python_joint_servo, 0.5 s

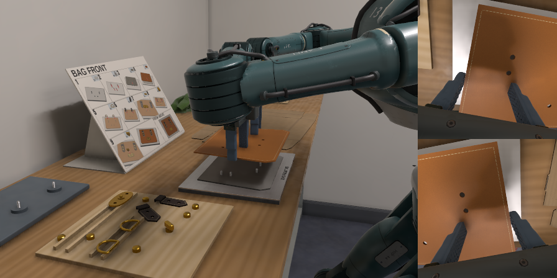R joints 83 53 -89 120 -93 83 -117, 381 -173 99, -1 9 -100, 9 -99 -9, 68. L joints 78 23 -84 108 81 -89 79, 385 16 97, -1 -10 -100, -10 -99 10, 68. Torso joints 366. Base. Camera 187 848 371, 29 -91 -28, -95 -31 -1
right.servo_j([1.457, 0.919, -1.561, 2.102, -1.623, 1.455, -2.047])
right.gripper.move(0.068)
left.servo_j([1.366, 0.402, -1.467, 1.891, 1.416, -1.556, 1.373])
left.gripper.move(0.068)
torso.move(0.366)
base.move(0.000, 0.000, 0.000)

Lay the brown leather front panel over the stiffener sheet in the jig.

right.servo_j([1.453, 0.918, -1.556, 2.106, -1.618, 1.437, -2.050])
right.gripper.move(0.066)
left.servo_j([1.363, 0.398, -1.461, 1.894, 1.415, -1.541, 1.375])
left.gripper.move(0.066)
base.move(0.000, 0.007, 0.001)
